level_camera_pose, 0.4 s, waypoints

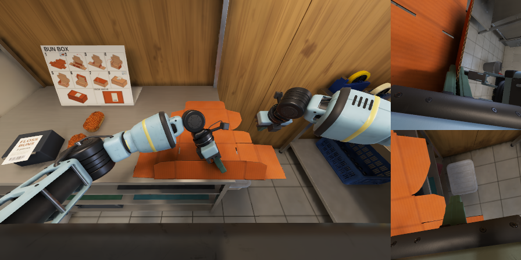R 292 441 381, 0 94 34, 100 0 1, 0. L 99 454 198, 51 72 -46, 1 -54 -84, 3. Base. Head 0 50. Camera 1315, 0 77 64, 100 0 0
R573610345500594534600500501000 L525613300551572454501446416003 B500500500 E500500

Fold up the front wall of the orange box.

L525612293550587502502502400004 E501500
